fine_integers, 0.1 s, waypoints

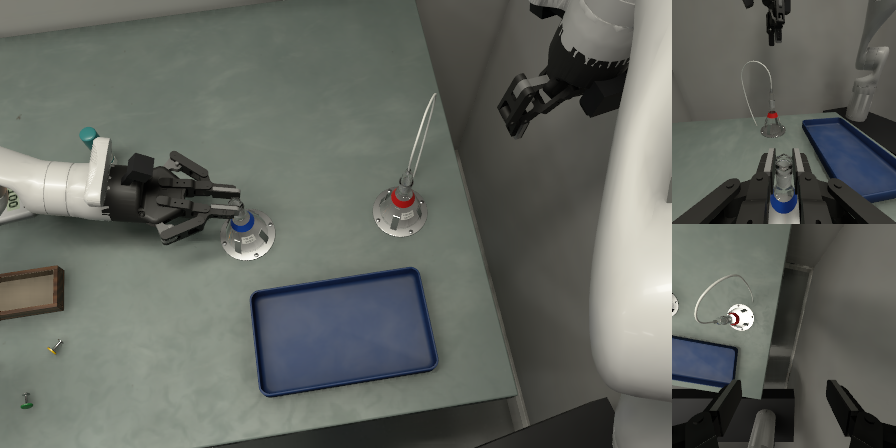R 470 -414 283, 0 0 -100, 0 -100 0, 85. L 575 -21 127, -33 -92 -21, -94 34 0, 18. Camera 196 -62 886, 36 -12 -93, -34 -94 -1
47046,-41439,28307,31412,5,13,8529,57516,-2071,12680,10763,-15245,8682,1804

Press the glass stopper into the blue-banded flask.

47054,-41437,28306,31412,5,13,8533,57553,-1978,12342,10686,-15244,8641,85
